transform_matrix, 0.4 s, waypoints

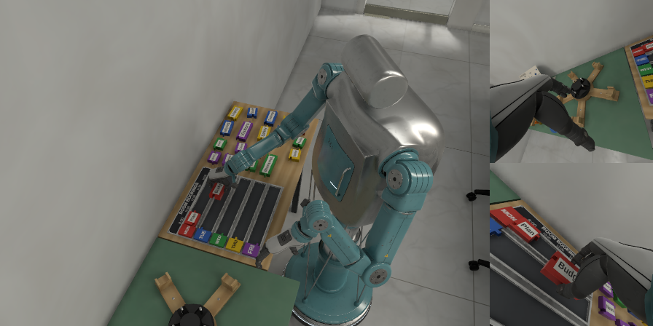R 475 -264 82, -1 0 -100, 80 -60 0, 29, tips 15 16 124, 15 76 125, 6 44 63. L 402 237 323, 0 0 -100, -100 0 0, 96, tips 15 12 123, 21 -106 124, 4 -106 125. Base. Camera 655 804 1450, -18 -64 -75, -96 29 -2
right matrix: 0.597 0.802 -0.008 0.475 0.802 -0.597 -0.004 -0.264 -0.008 -0.004 -1.000 0.082; gripper: 0.029; thumb: 0.015 0.016 0.124; index: 0.015 0.076 0.125; middle: 0.006 0.044 0.063
left matrix: 0.000 -1.000 0.001 0.402 -1.000 0.000 0.001 0.237 -0.001 -0.001 -1.000 0.323; gripper: 0.096; thumb: 0.015 0.012 0.123; index: 0.021 -0.106 0.124; middle: 0.004 -0.106 0.125
base: 0.000 0.000 0.000

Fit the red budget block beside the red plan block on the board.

right matrix: 0.590 0.808 0.002 0.563 0.808 -0.590 0.002 -0.251 0.003 0.000 -1.000 0.087; gripper: 0.014; thumb: 0.016 0.032 0.121; index: 0.017 0.059 0.123
left matrix: 0.000 -1.000 0.000 0.402 -1.000 0.000 0.000 0.237 0.000 0.000 -1.000 0.323
